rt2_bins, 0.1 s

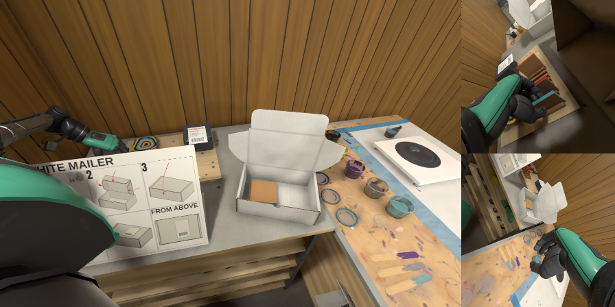R 384 -317 293, 24 -8 -97, 35 94 1, 25, tips 15 27 124, 21 67 125, 4 66 125, -13 67 122, -27 69 109. L 334 652 95, -1 0 -100, -65 76 0, 21, tips 15 -29 124, 21 -64 126, 4 -65 125, -12 -65 121, -28 -67 109. Base. Head 29 40. Camera 93 41 602, 64 37 -67, 48 -88 -2

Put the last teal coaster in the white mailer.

0 128 128 128 128 128 128 188 128 128 128 128 128 128 128 128 128 128 128 128 128 128 128 128 128 127 128 128 128 201 128 128 128 128 128 128 128 128 128 128 128 128 128 128 128 128 128 128 128 128
